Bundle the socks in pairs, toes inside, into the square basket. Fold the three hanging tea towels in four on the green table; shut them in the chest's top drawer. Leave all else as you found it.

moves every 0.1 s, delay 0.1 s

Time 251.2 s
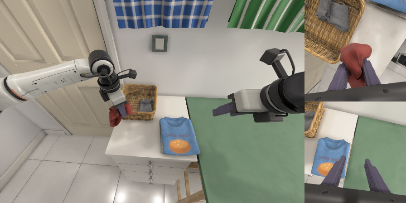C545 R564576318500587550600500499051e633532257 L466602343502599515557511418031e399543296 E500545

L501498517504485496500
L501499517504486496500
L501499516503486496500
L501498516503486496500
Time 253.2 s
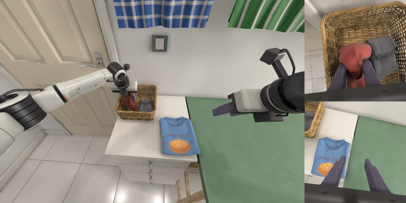C545 R564576318500587550600500499051e633532257 L468622383506593537600497491031e416555301 E500545

L500522504
L500518504
L500513504
L501511504
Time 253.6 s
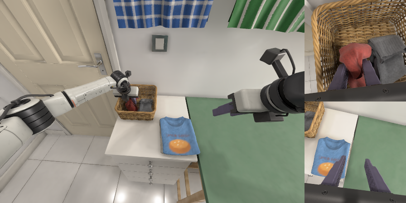C545 R564576318500587550600500499051e633532257 L468631385506593537600497491031e419559301 E500545

L501510504
L500506503
L500502501
hold
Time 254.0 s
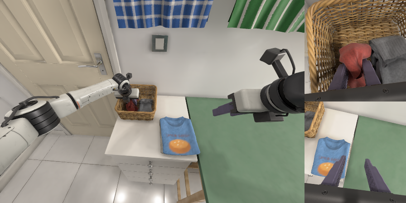C545 R564576318500587550600500499051e633532257 L469634386506593537600497491031e421560301 E500545

hold
L500501500500500500510
hold
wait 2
L500500500500500500511
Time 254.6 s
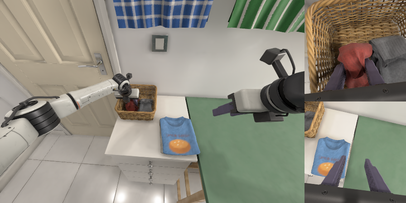C545 R564576318500587550600500499051e633532257 L469634386506593537600497491041e421560301 E500545

hold
L500501501500499500510
hold
L500501500500500499510
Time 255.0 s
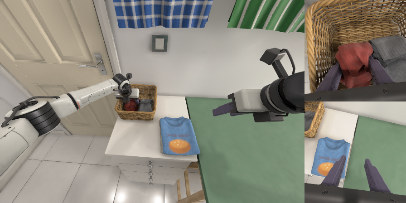C545 R564576318500587550600500499051e633532257 L469634386505593537600498492062e421560301 E500545

hold
hold
hold
L500500499
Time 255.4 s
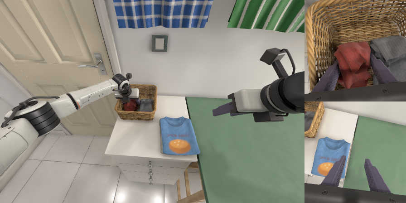C545 R564576318500587550600500499051e633532257 L469634386506593537600497492072e421560301 E500545

L499493497
L499485494
L500481493500500500500
L500481493
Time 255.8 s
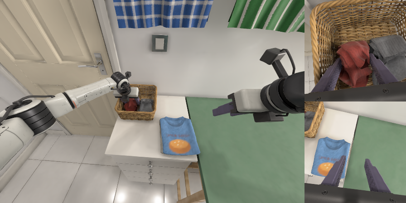C545 R564576318500587550600500499051e633532257 L469629384506593538600497492072e417558301 E500545

L500481493
L499479492
L499471491
L499461490
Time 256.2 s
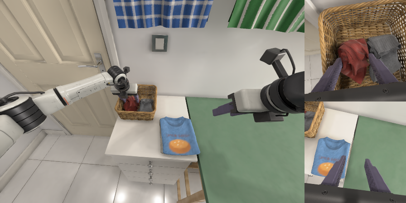C545 R564576318500587550600500499051e633532257 L468619380506592538600497492072e413554300 E500545

L500456489
L500459489
L499475494
L500492498
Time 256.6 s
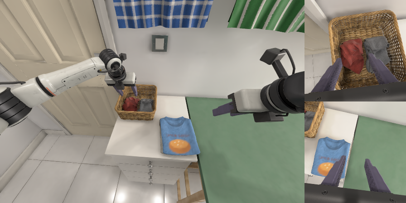C545 R564576318500587550600500499051e633532257 L468602376506592538600497492072e409547300 E500545

hold
hold
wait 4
E500498
E498480
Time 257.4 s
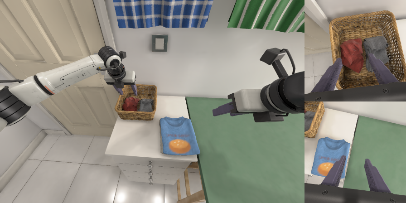C545 R564576318500587550600500499051e633532257 L468602376506593537600497492072e409547300 E500545

E495449
E491416
E489394
E488390
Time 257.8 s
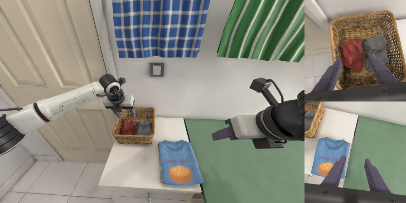C528 R562581317499587550600500503051e632538258 L463607371505593537600497495072e407552294 E498528

E490406
E493438
hold
hold
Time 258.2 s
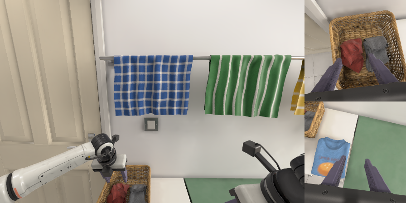C509 R558588317497587550600500507051e631544261 L458614368503593538600497499072e404559288 E496509

hold
hold
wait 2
L500506508501500500487
L500513515502500500474
